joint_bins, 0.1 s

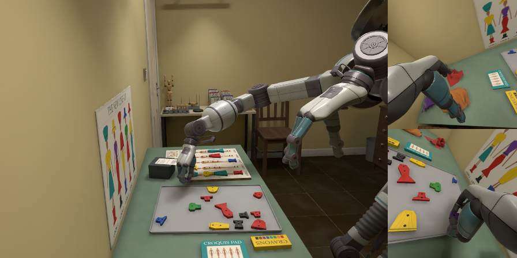R joints 97 46 -90 81 102 -41 -37, 813 -193 51, 3 2 -100, 50 87 3, 7, tips 24 39 132, 26 77 135, 9 56 79. L joints 105 94 -59 141 71 -86 66, 498 416 402, 2 1 -100, -94 -35 -3, 119, tips 22 14 152, 30 -130 154, 6 -130 154. Torso joints 459. Base. Camera 783 1053 645, -1 -96 -26, -100 1 -2

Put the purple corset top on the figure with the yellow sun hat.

125 134 132 127 139 119 108 0 128 128 128 128 128 128 128 128 128 128 128 128 128 128 128 128 255 128 128 128 128 128 128 128 128 128 128 128 128 128
